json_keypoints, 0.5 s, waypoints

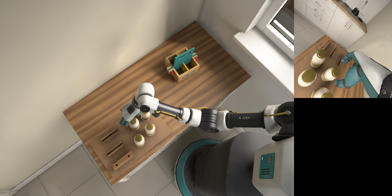R 622 -125 979, 0 0 -100, 64 77 0, 64, tips 15 7 125, 23 86 126, 7 86 125, -10 40 66, -21 39 60. Base. Camera 462 125 2170, 9 -30 -95, -97 -23 -2
{"arm": {"points": [621.5, -124.3, 1099.1, 594.9, -156.9, 979.2, 648.2, -92.4, 979.0], "thumb": [15.0, 7.3, 124.7], "index": [23.4, 85.8, 125.7], "middle": [6.5, 86.2, 125.2], "ring": [-10.1, 40.5, 65.8], "little": [-21.4, 39.3, 59.9]}, "base": [0.0, 0.0, 0.000]}

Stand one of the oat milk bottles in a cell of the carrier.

{"arm": {"points": [619.4, -124.4, 1096.0, 593.1, -156.8, 976.1, 645.7, -93.0, 975.9], "thumb": [15.0, 9.2, 124.7], "index": [23.3, 83.8, 125.7], "middle": [6.5, 83.7, 125.2], "little": [-21.1, 39.3, 60.0]}, "base": [0.0, -0.1, 0.000]}
